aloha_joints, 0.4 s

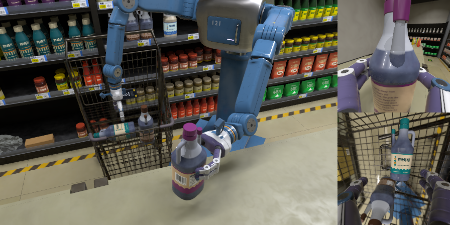R joints 113 35 90 -26 -19 122, 498 -416 696, 5 5 -100, -65 -75 -7, 114, tips 0 -66 145, 12 65 147, -12 65 146. L joints 100 3 48 146 -44 -64, 898 169 983, 94 -35 -1, -35 -94 0, 73, tips 0 44 145, 12 -46 146, -12 -46 146. Torso joints 685. Camera 1337 375 1499, -70 -41 -59, -49 87 -3
[1.740, 0.047, 0.837, 2.542, -0.766, -1.120, 0.58, 0.000, 0.044, 0.145, 0.012, -0.046, 0.146, -0.012, -0.046, 0.146, 1.971, 0.617, 1.577, -0.460, -0.331, 2.137, 0.91, 0.000, -0.066, 0.145, 0.012, 0.065, 0.147, -0.012, 0.065, 0.146, 0.685]

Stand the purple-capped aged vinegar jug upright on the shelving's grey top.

[1.733, 0.049, 0.833, 2.534, -0.763, -1.111, 0.46, 0.000, 0.002, 0.132, 0.012, -0.010, 0.139, -0.012, -0.010, 0.139, 1.845, 0.580, 1.501, -0.452, -0.318, 2.246, 0.91, 0.000, -0.067, 0.145, 0.012, 0.065, 0.147, -0.012, 0.065, 0.146, 0.685]
